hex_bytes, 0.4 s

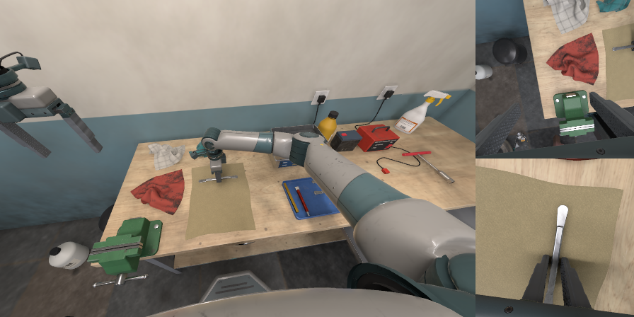R -95 665 463, 0 100 0, -15 0 99, 22. L -472 319 317, 0 100 0, 99 0 14, 128. Base. Head -8 48. Camera 1579, 0 75 67, 100 0 0

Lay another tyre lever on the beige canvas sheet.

7F37FC6F6800800800D37800800800800800800000800800800800800
